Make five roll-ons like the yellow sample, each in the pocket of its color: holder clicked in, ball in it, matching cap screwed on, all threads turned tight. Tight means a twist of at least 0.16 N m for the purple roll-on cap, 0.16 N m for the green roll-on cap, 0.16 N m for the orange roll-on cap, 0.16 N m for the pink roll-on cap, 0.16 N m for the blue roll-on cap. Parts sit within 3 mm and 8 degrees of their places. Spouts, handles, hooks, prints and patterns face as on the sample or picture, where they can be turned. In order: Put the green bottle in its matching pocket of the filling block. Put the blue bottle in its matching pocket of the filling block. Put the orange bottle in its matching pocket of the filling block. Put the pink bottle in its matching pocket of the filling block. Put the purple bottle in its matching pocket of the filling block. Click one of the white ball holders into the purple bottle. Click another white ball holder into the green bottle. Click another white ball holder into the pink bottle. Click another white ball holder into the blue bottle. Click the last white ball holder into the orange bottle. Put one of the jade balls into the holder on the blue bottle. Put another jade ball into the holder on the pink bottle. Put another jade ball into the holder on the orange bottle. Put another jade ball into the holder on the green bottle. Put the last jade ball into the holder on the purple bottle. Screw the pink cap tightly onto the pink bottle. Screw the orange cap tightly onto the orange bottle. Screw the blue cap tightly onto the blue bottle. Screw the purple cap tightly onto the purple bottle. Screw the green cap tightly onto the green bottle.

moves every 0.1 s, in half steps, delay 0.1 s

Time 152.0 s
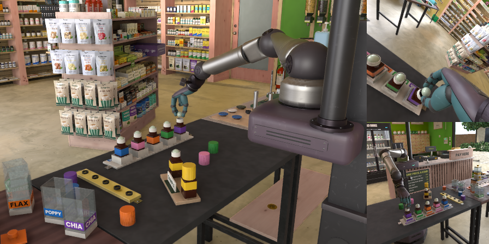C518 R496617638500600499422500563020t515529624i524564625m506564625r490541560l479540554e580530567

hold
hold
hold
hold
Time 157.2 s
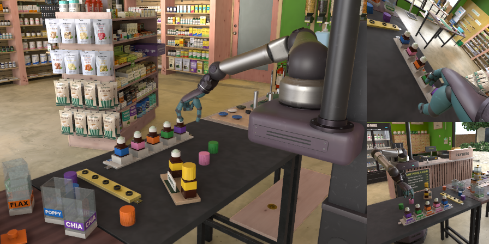C518 R508614608500600501401500515055t515512625i524581625m507581626r490540566l478539559e604529565

R544540373500438500500e561550480
R543544375500440500500e553552479
R543548378500440500500e545550480
R542552382497440500500
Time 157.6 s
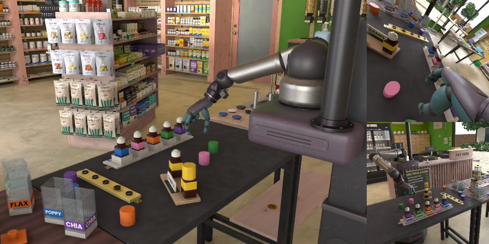C518 R515621588500600501402500481055t515512625i524581625m507581626r490540566l478539559e615537562

R535554400497438500500
R526552423498442499500
R516536451500458500500
R507520475500476500500
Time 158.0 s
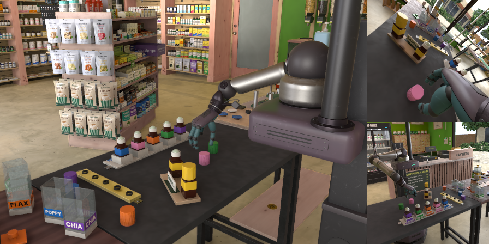C518 R520628574500600500412500453055t515512625i524581625m507581626r490540566l478539559e619545560

hold
hold
hold
hold
R501520496t500510500i500495500m500495500
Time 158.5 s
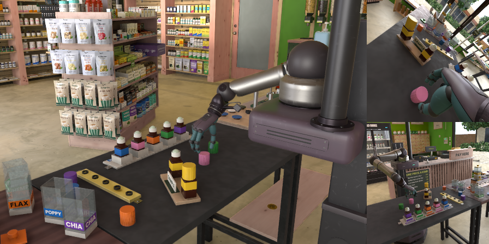C518 R521631571500600500417500444055t515512625i524581625m507581626r490540566l478539559e618547560

R502538494
R502542494t500505500i500495500m500494500
R501532496t500504500i500495500m500494500
R501518498i500495500m500495500
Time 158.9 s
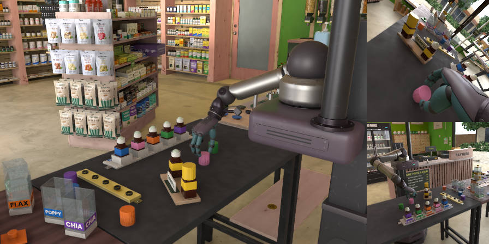C518 R521635571500600500417500444042t515520625i524577625m507577626r490540566l478539559e617549560

R501508498t501504499i500498500m500498499
Rt501509498i499498499m500498498r500501498l501500498
Rt501510498i499497499m500497499r500500497
Rt500510498i499495499m500495499l501500497
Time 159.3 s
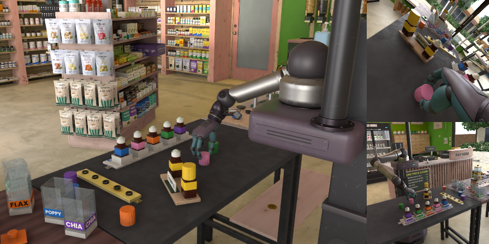C518 R521638571500600500417500444037t515522624i524574625m507574625r490540565l479539559e617550560

Rr500500497
R498496496500504500500r500500497l501500498
R488474493500522500500t500510498l500500498e511482499
R475448490500544500500i500495499r500501497l500500498e514450501
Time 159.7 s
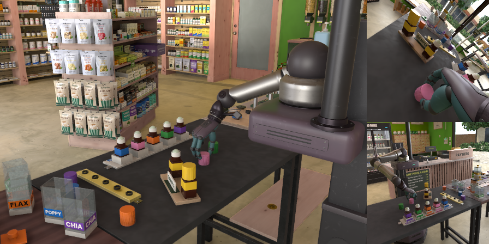C518 R521638571500600500417500444036t515522624i524574625m507573625r490540562l479539556e617550560

R451424484500564500500m500495499l500501498e500408510
R432414478500574500500r500501497l501501498e469364519
R423420474500572500500e433338522
R426432473499566502500r500501498l500501498e396322516
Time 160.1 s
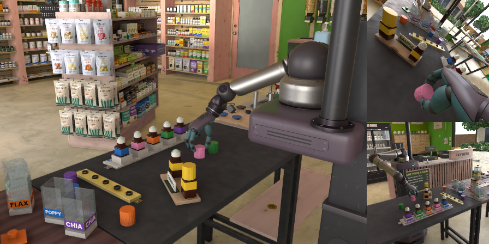C518 R515628569501600500404501471036t515523624i524573625m507573625r490541559l479540553e617538561

R432442473499558502500e349298498
R440454472499550502500
R448458475499544502500t501510498r500501499l500501499
R453456482500540503500
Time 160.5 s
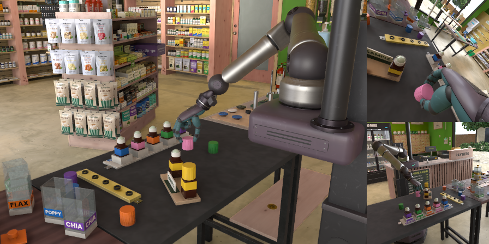C518 R505620566502600500400502501036t515523624i524573625m507573625r490542557l478541551e595507562

R454452490502538504500
R454452493502540504500
R443454487502546501500e357430388
R430452481503556500500e358442371
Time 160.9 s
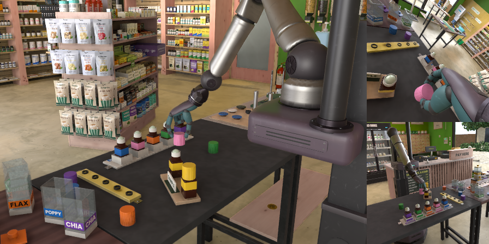C518 R496613562500600499403501526036t515523624i524573625m507573625r490542556l478542551e562483546

R422454478503564500500e354454353
R427466476503572500500e355474340
R440478479502562501500e382490363
R461490484500520500500e457500452
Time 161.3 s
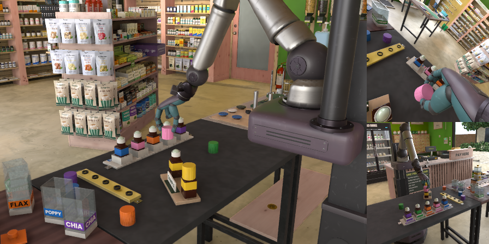C518 R485607560500600500417500556036t515523624i524573625m507573625r490542556l478542551e540475525

R481496492500474500500e534506546
R496500499500440500500
R502500501500424500500
R501498498500414500500
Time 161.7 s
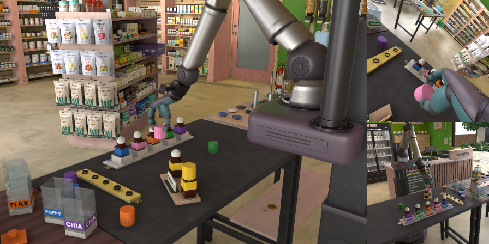C518 R480606558501600500417501555036t515523624i524573625m507573625r490542556l478542551e539475524

R502494501502410501500
R502492504500404503500e690634663
R502490510499392504500e682678647
R501486511499380504500
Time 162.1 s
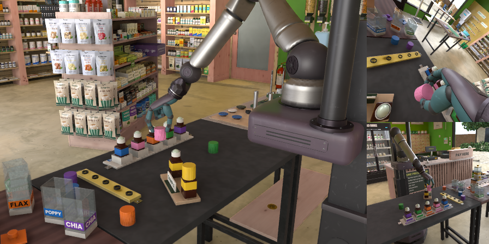C518 R480607556503600500401503510036t515523624i524573625m507573625r490542556l478542551e563487549

R503486513498368506500
R504488511498360506500
R505494507497356503500
R504498501497354503500
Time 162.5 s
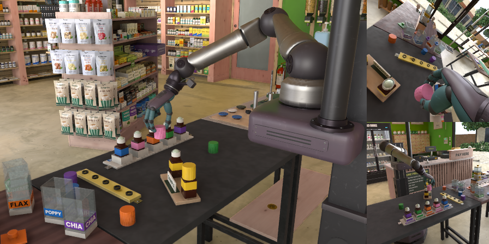C518 R479605558502600501417502444036t515523624i524573625m507573625r490542556l478542551e579516565

R504498498497354500500
R503498497497354500500e365550475
R503498497498354499500
R503498497498354499500
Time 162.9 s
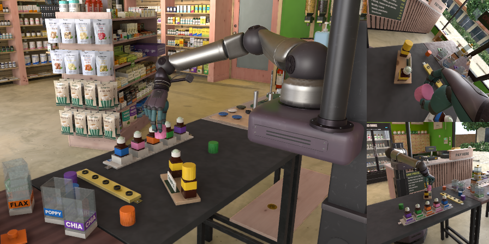C518 R480605558500600501483501401036t515523624i524573625m507573625r490542556l478542551e563528565

R503498497500354497500e374512449
R501496498500354497500
R503496500501354496500
R503496500501366496500
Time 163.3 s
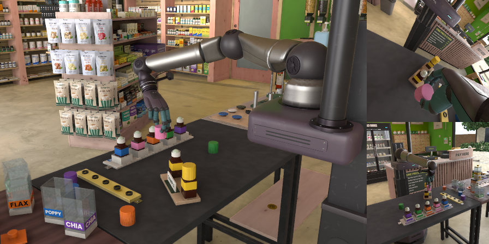C518 R480606558499600500560501420036t515523624i524573625m507573625r490542556l478542551e543531558

R503496500501406496500
hold
hold
hold
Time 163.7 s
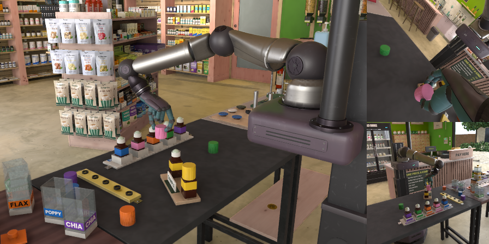C518 R480605558500600500594500466036t515523624i524573625m507573625r490542556l478542551e535527553

hold
hold
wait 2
R504498501
hold
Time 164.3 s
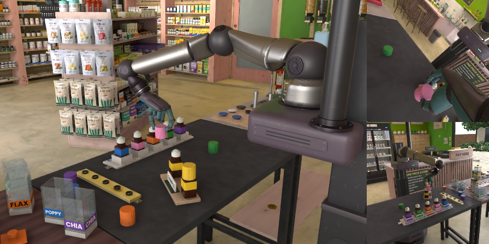C518 R480605558501600500595499469036t515523624i524573625m507573625r490542556l478542551e535527552

hold
hold
hold
B505499500
B515497500
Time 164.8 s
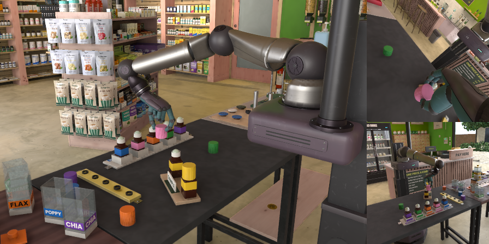C518 R480605558501600500595499469036t515523624i524573625m507573625r490542556l478542551e535527552

R500500503499500502500 B529495500
B541492500
B549490500
B552490500
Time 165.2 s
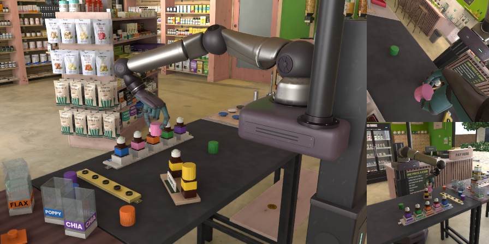C518 R473605567500600500595500469036t515523624i524573625m507573625r490542556l478542551e528527561

B550490500
B545491500
B535493500
B523496500
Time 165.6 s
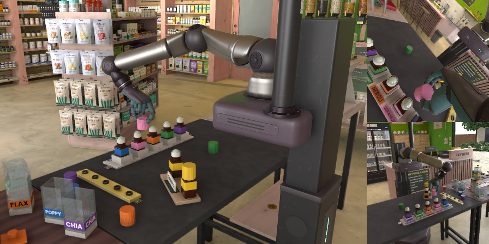C518 R460606583500600500595500469036t515523624i524573625m507573625r490542556l478542551e514527579

B510498500
hold
hold
hold
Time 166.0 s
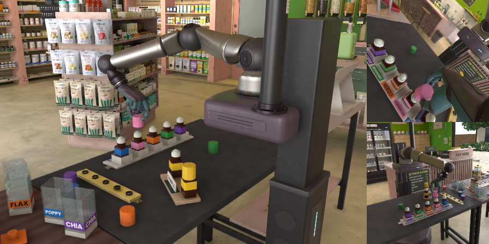C518 R455605589500600500595500469036t515523624i524573625m507573625r490542556l478542551e510526584

hold
hold
hold
hold
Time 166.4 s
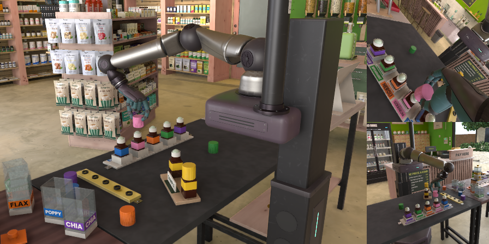C518 R455605589500600500595500469036t515523624i524573625m507573625r490542556l478542551e510527584

R498514499
R497530497
R495544496
R498548499
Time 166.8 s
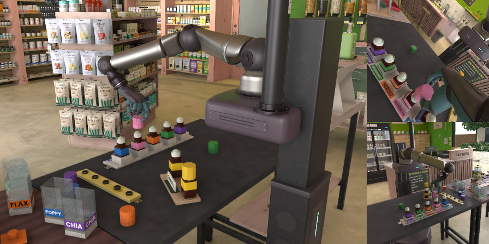C518 R454607589500600500595500469036t515523624i524573625m507573625r490542556l478542551e509528584

R501548498
R503544500
R501536498
R503526500
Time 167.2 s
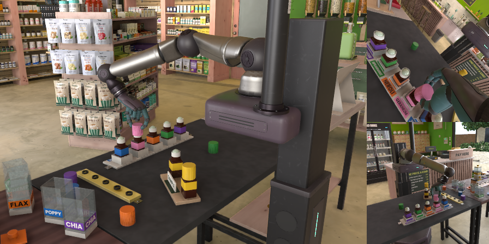C518 R454615589500600500595500469036t515523624i524573625m507573625r490542556l478542551e507532583

R503514500
hold
hold
R503500500502544501500t501512498i499493499m500493498e508520509
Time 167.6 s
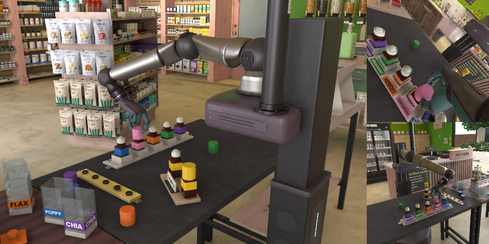C518 R454618589500600500595500469036t515523624i524573625m507573625r490542556l478542551e507534582

R503500500502590501500t501516497i498491499m500491498
R503500503500626500500t501517496
R503500503499640502500t501518496r500501500e574524545
R503500500497646500500i499491498
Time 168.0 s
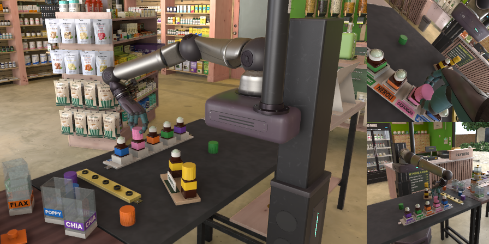C518 R454618589500600501578501437035t515523624i524573625m507573625r490542556l478542551e510537585

R503500500499648502500m499491497
R503500500499648502500e636500555
R503498500499648502500
R502498501499648502500
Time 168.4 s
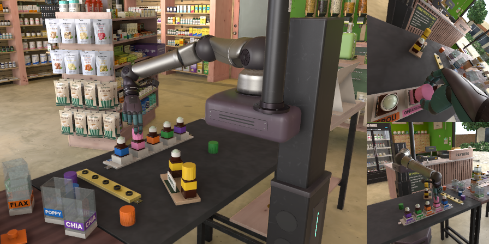C518 R454618589500600501509501400035t514523624i524572625m506573625r490543556l478542551e528537593

R503498500499648502500
R503500500497648503500
R503500497497648503500
R504500495497642503500
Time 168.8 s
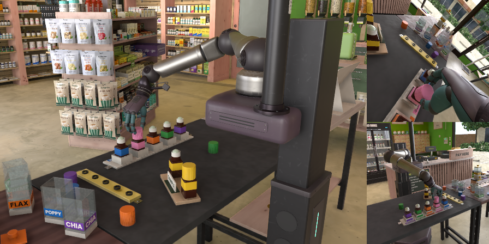C518 R454618589501600501434502425035t514523624i524572625m506572625r490543556l478542551e548530598

R504502493497632503500
R504502493499624504500
R504502495500616503500
R506500499500610503500
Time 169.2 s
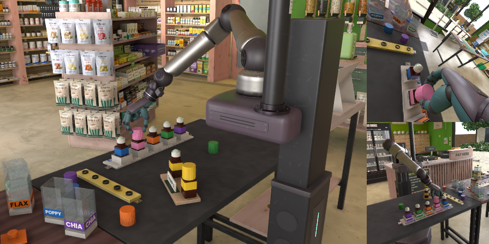C518 R454619589502600500402502481035t514522624i524572625m506572624r490543556l478542551e544505592

R505498504502610501500t505519496i499493499m501492499
R503498505504612501500
R503498505506610499500
R503498503506602499500
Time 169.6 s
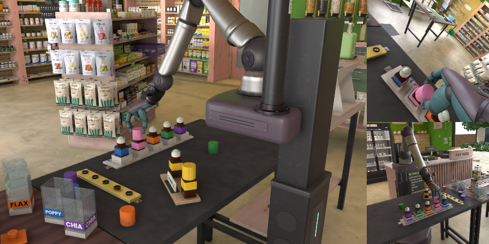C518 R454619588501600498412502548035t513523624i524572625m506573625r490543556l478542551e512486567

R503500503503592500500
R504500501503584500500
R504502501501578498500t502517496
R503502497501576498500
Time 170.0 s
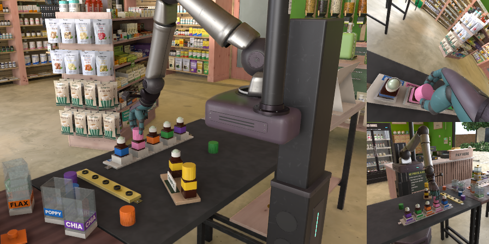C518 R455619589500600499449501586035t516523624i524573625m507572625r490543556l478542551e491486537

R498502496502572501500t500516496m500493498e415668244
R494500495503570503500
R494500495502576501500t498517496i498490498m499492498
R495498496503594500500
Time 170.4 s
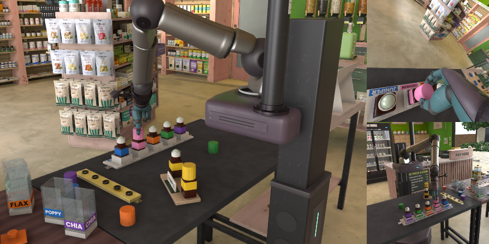C518 R455619589500600499487501599035t517523624i524573625m507572625r490543556l478542551e476507500

R497498497501612498500
R500500497503628497500
R501500498503638497500
R503500500503644497500
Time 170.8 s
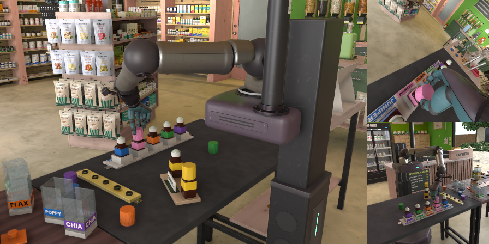C518 R454619589499600498542502591035t514523624i524572625m506573625r490543556l478542551e474535486

R503500500501648498500e479534633
R506500499500648497500
R504500498498648499500
R504500498498648499500e505502662
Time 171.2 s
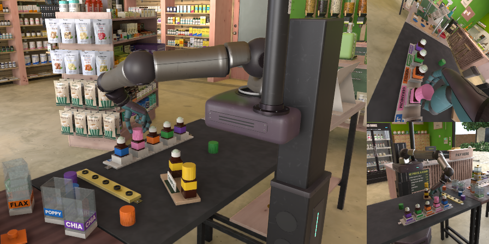C518 R453619589499600500594501533035t514523624i524572625m506573625r490543556l478542551e471542503

R503498500498648499500
R504500501497646500500
R504498501497640500500e524486613
R503498500497602500500t503518496m501492498
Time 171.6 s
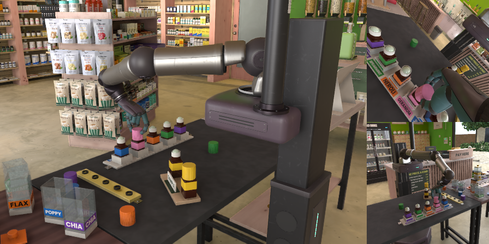C518 R454619589500600502593501464035t514523624i524572625m506573625r490543556l478542551e472541527

R501498498497560500500
hold
hold
hold
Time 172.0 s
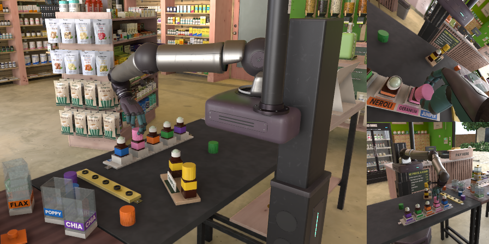C518 R454619589500600501562500421035t515523624i524572625m506573625r490543556l478542551e474540536

hold
R503498500500498500500t501513497i499493499m500494499
R503498500500488500500t500505500i500498500m500498500
R504498498500450500500t500499500i500501500m500501500
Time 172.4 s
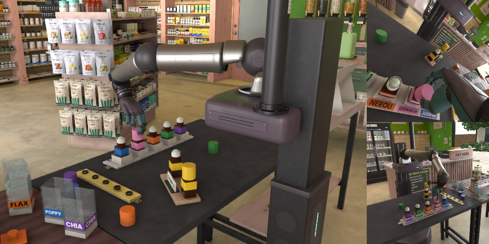C518 R454619589500600500560500420035t515523624i524573625m507573625r490543556l478542551e474540536

R507498498500408500500t500497500i500503500m500503500
R505500497500378500500t500495500i500505500m500505500e479518408
R504498498500362500500t500493500i500506500m500506500r500498503l500498504
R503498500500356497500t500493500i500503500m500503500r500499503l500499503e486518362
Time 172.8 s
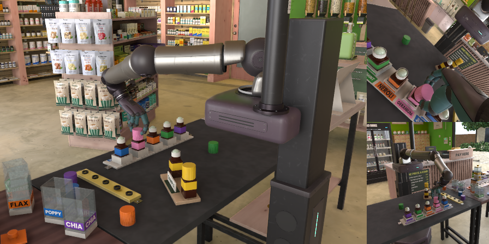C518 R454619589499600500590501457043t515518625i524577625m506577625r490543556l478542551e472541529

R504496501501354498500t500497500r500498507l501498506
R504496501501352498500r500500504e505508342
R504494501501352498500t500501500r500500504l500500503
R504494501503352497500r500500502l500500502
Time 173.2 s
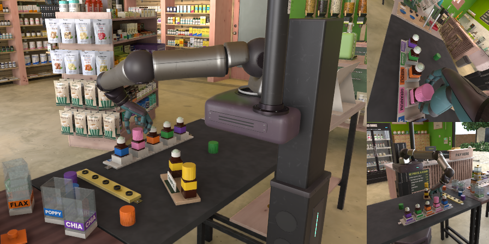C518 R454620589498600499593502536050t515514625i524579625m506579625r490541563l479539557e471542506

R504494501504354498500l500500502
R504496501504364498500r500500502e519440420
R506496499503374500500r500499502
R506496499503390500500
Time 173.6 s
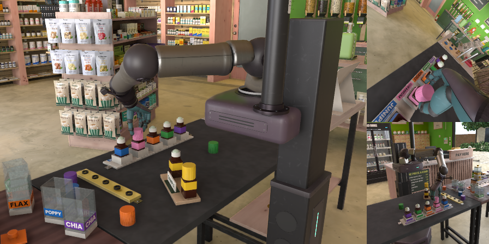C518 R454619589499600498540502591050t515514625i524579625m506579625r490541565l478540559e474536487

R507498501504408501500
R507498501504424501500
R507500501503434500500l500499501
R506498499503438500500e557334699
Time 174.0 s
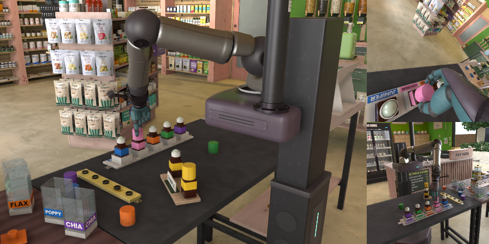C518 R454620589500600498495502600050t515514625i524579625m506579625r490540566l478540559e475514494

R503494500503438500500e584356726
R496488499503432503500
R491484498502428504500
R491486498501426506500
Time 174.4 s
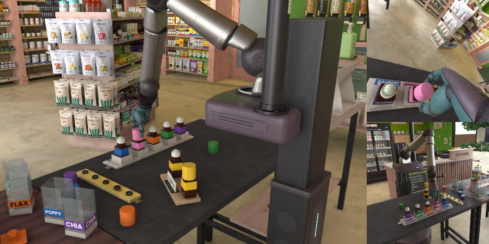C518 R456620589502600500457501590050t515514625i524579625m506579625r490540566l478539560e485491527

R493492499499418504500
R496496499497406503500
R498498499497394503500
R501498498497388503500
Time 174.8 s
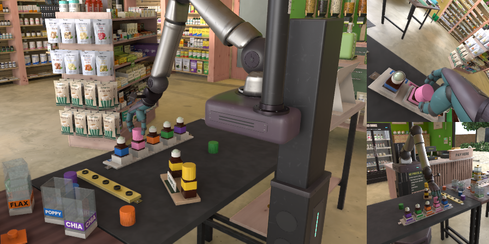C518 R454619589501600500420501560050t515514625i524579625m506579625r490540566l478539560e503485556

R503498500499386502500
R505496504500384503500e722642668
R505494509500380503500
R505492512500374503500
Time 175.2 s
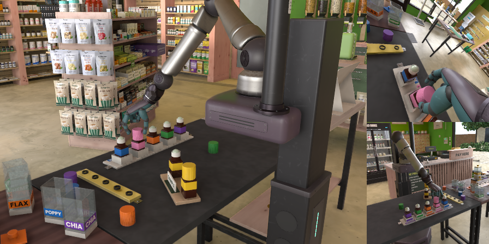C518 R453620587502600500400502501050t515514625i524579625m506579625r490540566l478539560e532496585

R508494512499366504500
R508498506497360503500
R507502501496356502500
R504502495496354499500
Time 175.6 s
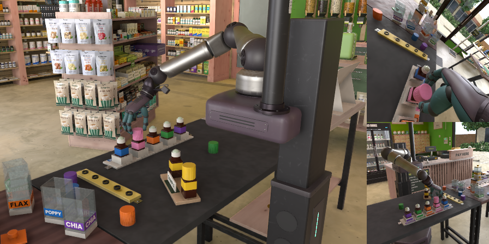C518 R454619590500600502426501433049t515514625i524579625m506579625r490540566l478539560e551526598

R505502491497352497500
R503502490497352497500
R503500490497352497500
R502500491498352496500
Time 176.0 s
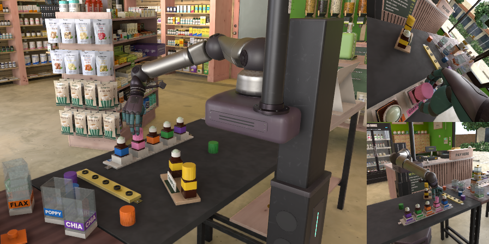C518 R454619590498600501497501400049t515514625i524579625m506579625r490540566l478539560e534536596

R502500491498354496500
R502500491499354494500
R502498491501354496500e416492452
R501498493501370496500e441488462
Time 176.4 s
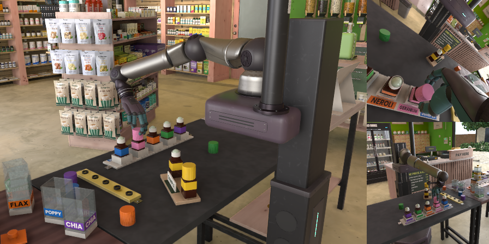C518 R454619590498600500563501422049t515514625i524579625m506579625r490540566l478539560e514537587

R502498494501410496500
hold
hold
hold
